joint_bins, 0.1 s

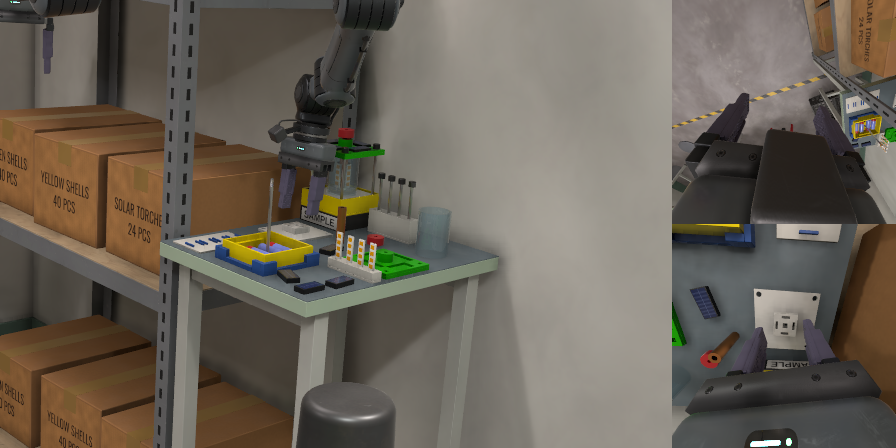R joints 3 0 4 59 -15 -65 54, 373 -231 836, -6 11 -99, 72 70 3, 52. L joints -3 -9 18 107 -34 -103 15, 392 279 1072, 0 0 -100, 0 -100 0, 94. Torso joints 735. Base. Camera -1610 218 1339, 94 -25 -25, -24 -97 8

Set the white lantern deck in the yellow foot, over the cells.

125 136 112 134 121 132 114 141 128 128 128 128 128 128 128 255 128 128 128 128
